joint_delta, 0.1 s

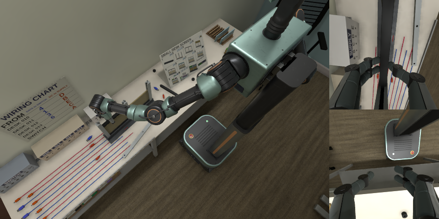R joints -49 9 120 9 -74 -85, 130 -255 84, -5 4 -100, 2 100 4, 45, tips 0 -31 145, 12 30 146, -12 30 146. L joints 26 47 47 43 -83 -26, 466 644 209, 4 -1 -100, -100 -7 -4, 13, tips 0 16 145, 12 -15 146, -12 -15 146. Torso joints 878. Base. Camera -95 694 1271, 32 -29 -90, -68 -74 0

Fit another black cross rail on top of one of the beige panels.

R500500500500500500501t500500500i500500500m500500500 L509489473488519488487t500483492i500514494m500512496 B500500500
